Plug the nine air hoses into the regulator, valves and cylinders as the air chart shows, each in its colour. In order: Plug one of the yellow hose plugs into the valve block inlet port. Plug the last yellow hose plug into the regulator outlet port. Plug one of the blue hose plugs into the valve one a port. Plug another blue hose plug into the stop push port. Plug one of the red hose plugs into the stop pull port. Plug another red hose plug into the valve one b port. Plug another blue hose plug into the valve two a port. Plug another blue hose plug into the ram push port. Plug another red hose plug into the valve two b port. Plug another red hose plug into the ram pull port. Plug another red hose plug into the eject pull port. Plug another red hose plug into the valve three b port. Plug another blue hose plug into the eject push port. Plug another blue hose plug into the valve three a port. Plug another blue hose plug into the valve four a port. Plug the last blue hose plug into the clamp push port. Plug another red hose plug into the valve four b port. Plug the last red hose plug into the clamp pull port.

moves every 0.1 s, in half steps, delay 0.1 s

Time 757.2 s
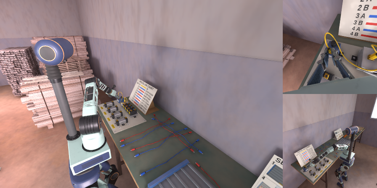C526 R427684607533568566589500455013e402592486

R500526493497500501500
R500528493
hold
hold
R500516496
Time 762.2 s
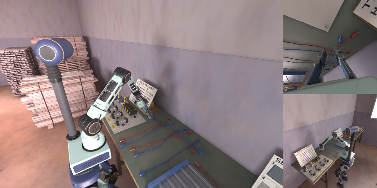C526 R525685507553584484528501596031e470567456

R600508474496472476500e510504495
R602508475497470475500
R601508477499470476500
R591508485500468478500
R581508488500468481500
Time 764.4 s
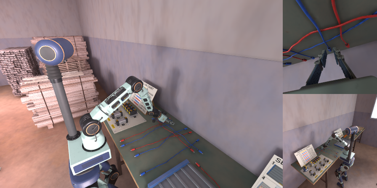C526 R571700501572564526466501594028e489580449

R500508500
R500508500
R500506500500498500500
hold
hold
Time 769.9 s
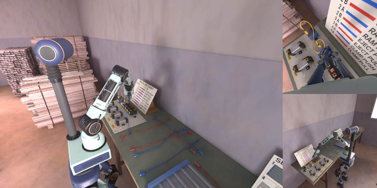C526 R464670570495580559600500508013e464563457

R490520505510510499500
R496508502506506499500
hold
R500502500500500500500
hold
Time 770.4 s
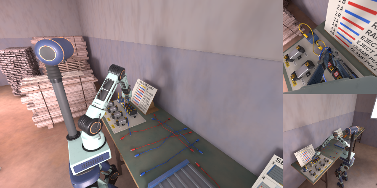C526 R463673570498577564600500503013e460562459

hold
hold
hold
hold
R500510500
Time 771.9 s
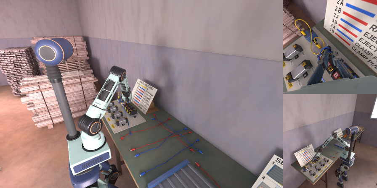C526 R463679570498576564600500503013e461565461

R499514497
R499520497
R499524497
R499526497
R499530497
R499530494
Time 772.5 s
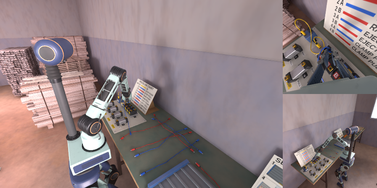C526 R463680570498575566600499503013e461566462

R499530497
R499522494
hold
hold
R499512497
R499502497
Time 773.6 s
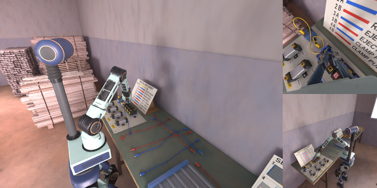C526 R463681570498578563600500503013e461566462

R500496500500500500510
R500498500500500500508
hold
R500500496
R501482484
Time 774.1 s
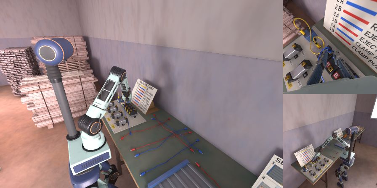C526 R463680570498578563600500503021e461566462

R501460472496498500500
R502436475481496500500
R501420484469496499500
R500418486462496500500
R502426478461494498507
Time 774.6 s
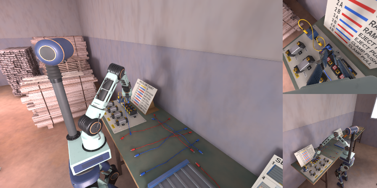C526 R463665565497586551600500506021e457558456

R509440463459494497500
R513460447460496496500
R513488428462496497500
R517510411462496497500
R519528400460494496500
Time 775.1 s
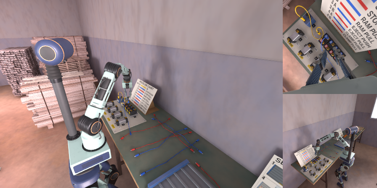C526 R466654551498599517600500510028e454558457

R515538398460494496500
R513546399460494496500
R512550400460494496500
R509554401458494495500
R506554406459494493500
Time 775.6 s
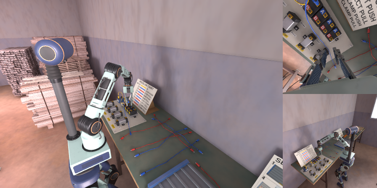C526 R470665524502598482599501515028e454560459

R507554404459494493500
R508552406462494492500
R507550407462494492500
R506548409462494492500
R504544412462494492500
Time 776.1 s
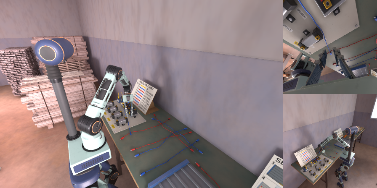C526 R471679499510586449598501520028e454566466

R504540419462494492500
R501532439465496492500
R500524460469496492500
R499514480482498495500
R498506492492500497500
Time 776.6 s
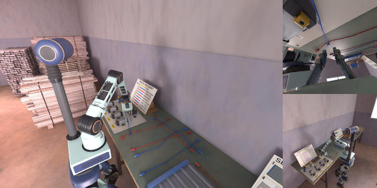C526 R472688482518565426597501525028e453577475

hold
hold
hold
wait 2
R503516485500502500500
R506532468500506500500
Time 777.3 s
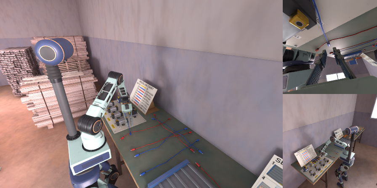C526 R472688482518564425597500524028e453578476

R509540460500510500500
R508538465500512500500
R508532469
R505524477500504500500
R500512488
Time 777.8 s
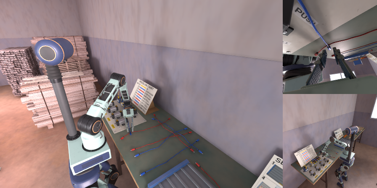C526 R474698472513563424599501517028e458581476

hold
hold
R502500501500500500492
hold
R500500500
hold
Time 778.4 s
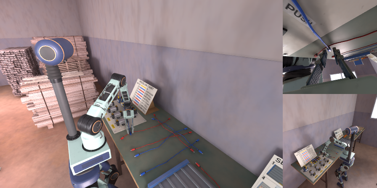C526 R474699471512563424599500516020e458582476

hold
R504500500
R508500503
R512500503
R513500501
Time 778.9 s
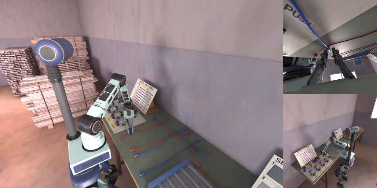C526 R475699472512563424599500516020e458582476

R513500501
R513500501
R508504503
R502508501
R500510500
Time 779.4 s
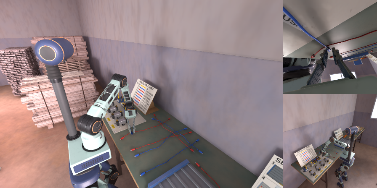C526 R478699472512563424599501516020e459583476

R500508500
R500504500
hold
R500504500502500501490
R500504500502500501490
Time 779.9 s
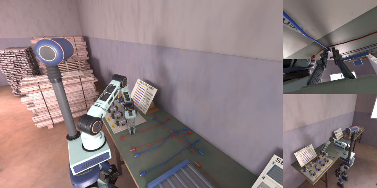C526 R478700472512563423599500516020e459584477

R500504500500500500491
R497504501500500500493
R497504501500500500493
R498504499502500501494
hold
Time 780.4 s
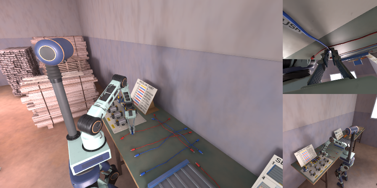C526 R478700472513563423599500516012e459584477

hold
hold
hold
R496478502504504500500
R491452503511510502500
R477440509519518503500
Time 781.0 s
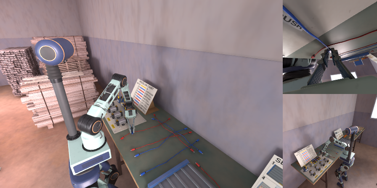C526 R477695473510566426599500513012e459578473

R460446517524524503500
R445454527525528502500
R432460532526528500500
R421466537527528498500
R414468542528528497500
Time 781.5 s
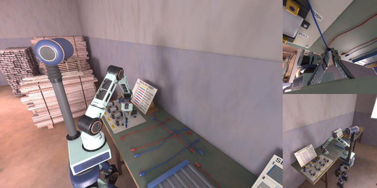C526 R462683480494583444599500489012e455561460

R415470548527528496500
R420472551527528496500
R427474555525528495500
R433472559525528495500
R441472562524528492500
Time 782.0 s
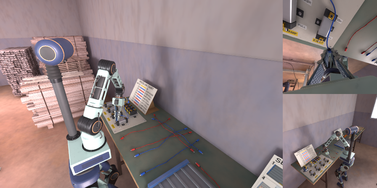C526 R441676494488594468593499464012e444551452

R447474564524530489500
R451474569524530489500
R458474573522528488500
R463476576521528485500
R466480578521528485500
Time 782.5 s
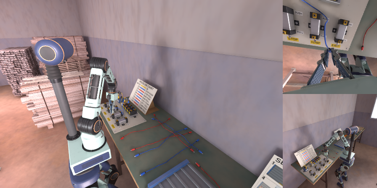C526 R428669513494599490580499440012e435547449

R473484580522528484500
R477488580521528482500
R481492585520528480500
R483496586520526477500
R488500590518526476500
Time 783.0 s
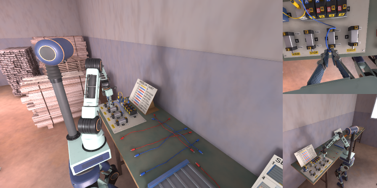C526 R422666535512599508562499421012e424550455

R493504588518526476500
R497508586516526475500
R500512578517524473500
R502516568516524472500
R505520558513524473500
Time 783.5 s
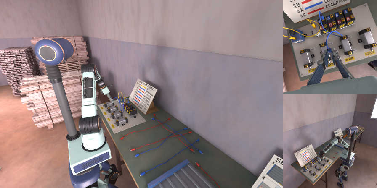C526 R421668557537591515541499409012e409564469

R508524550511526472500
R512530541508526472500
R513530528507522474500
R514528519505518477500
R509518508504512486500
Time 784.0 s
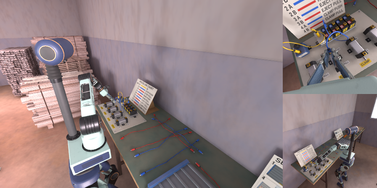C526 R424675567561579511519499402012e396584480

R505510503502506494500
hold
hold
hold
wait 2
R503512499501500498500
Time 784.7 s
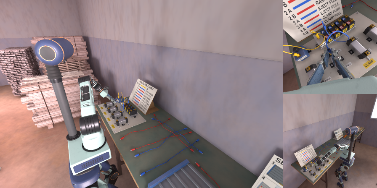C526 R425676567563577510517499401012e395587481

R503522499
R502526501
R499522502
R500518500
R500514500
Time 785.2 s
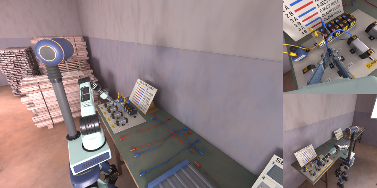C526 R425682567564576510517499401012e394590482

R500512500
R499514497
hold
hold
hold
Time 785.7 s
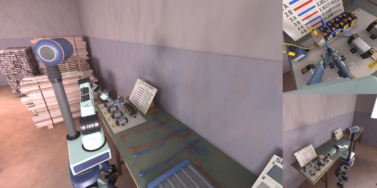C526 R425683567564576511517500401012e394591483

R500514496
R500520496
R500524496
R500526496
R500530496
R500530496
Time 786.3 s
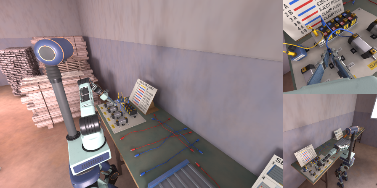C526 R425685567565575511517500401012e393592483

R502524494
hold
hold
R500512496
R501504498
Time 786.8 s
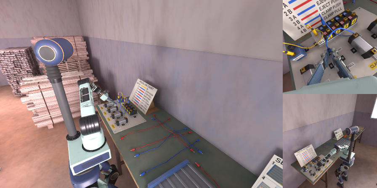C526 R425685567565575511517500401013e393592483

R500498500
R500494500
hold
hold
R500498500500500500510
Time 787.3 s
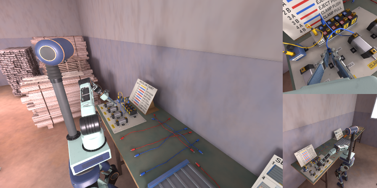C526 R425685567564576510517499401013e394592483

R501500498501500498508
hold
R496498500
R485482497
R473460494500498504500
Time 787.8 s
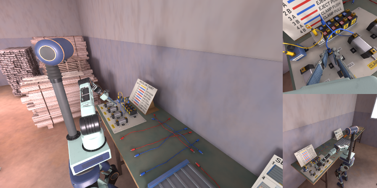C526 R424684567564576510517500401021e393591482

R478430493496496517500
R492410490493496529500
R501402484492494535500
R498404473492492538507
R499412454491492537500
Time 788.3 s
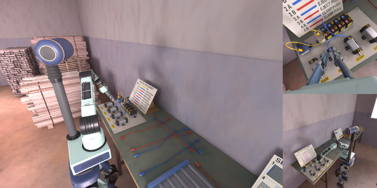C526 R421661563543590510522500403021e405570474

R503424436489490536500
R511446417490486534500
R523470405488484533500
R535496401487484532500
R548514407487482532500
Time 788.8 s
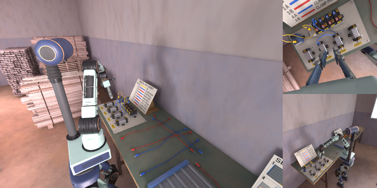C526 R425649541513599505535500406028e422550455

R556526412485480531500
R562534414483480530500
R563542417482480529500
R563544420482480529500
R562544421483480527500
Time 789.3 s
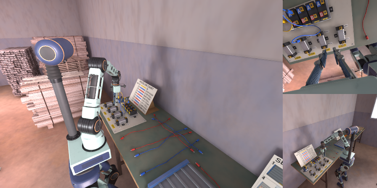C526 R441658518486599491552500415028e438547449

R562546418481478526500
R557546415479478525500
R553546413479480525500
R550546411478480524500
R546546410476480523500
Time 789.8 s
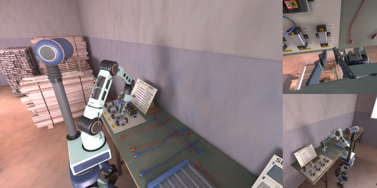C526 R456670495466589469568500426028e453554453

R541548410477480521500
R537548409477480521500
R531550411474482522500
R527550420474484519500
R517544440479488515500
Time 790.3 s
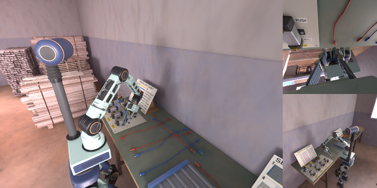C526 R465683472457571444579500439028e467568460

R506534461484492511500
R500520481
R500508493496498502500
hold
hold
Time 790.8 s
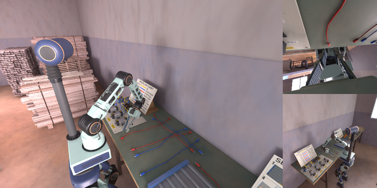C526 R466688466455564437581500442028e471574463

hold
hold
hold
R490516489500502500500
R480532475500504500500
R477540469498504499500
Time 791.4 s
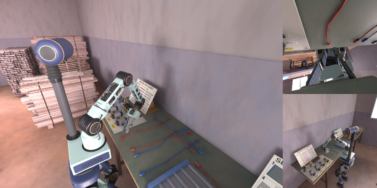C526 R464691464454564438581500441028e471575463

R476540470500504500500
R480534475500504500500
R487526482
R494516491
R497508498
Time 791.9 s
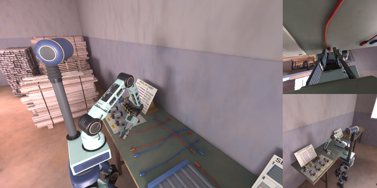C526 R460699458453563439579500439028e473578464

R500506500
R500506500
hold
R500506500501500498490
R500506500501500498490
R500506500501500498490
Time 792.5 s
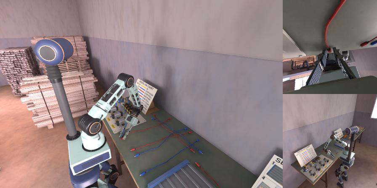C526 R460700458453563439579500439026e473578464

R503506499500500500478
hold
hold
hold
hold
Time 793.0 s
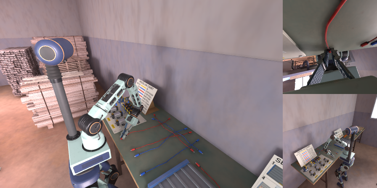C526 R460700458452563439579500439012e473579465

hold
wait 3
R502480501504500498500
R504452500505498496500
R514428500509498494500
R532418499511496490500
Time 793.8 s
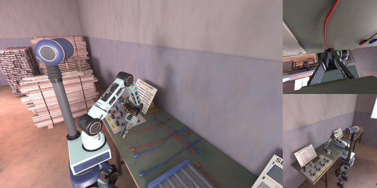C526 R460693458454566440579500439012e469569459

R554418497511496490500
R573422494513496491500
R584432495513496491500
R593438496511496490500
R593438503511496490500
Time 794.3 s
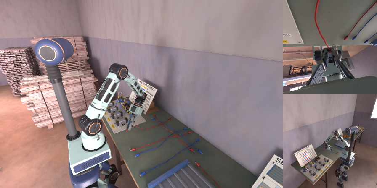C526 R478673457463577448581500442012e465555445

R591438511515498488500
R585434523519498486500
R577430532521500485500
R570428543522500484500
R564426548524502482500
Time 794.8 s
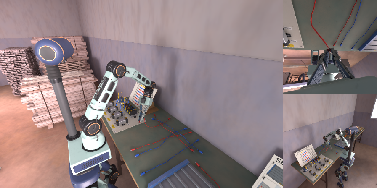C526 R501655463473588462582500443012e463550437

R559424557527502480500
R553424562527504480500
R548422562527504480500
R548418559527504480500
R545412552528504478500
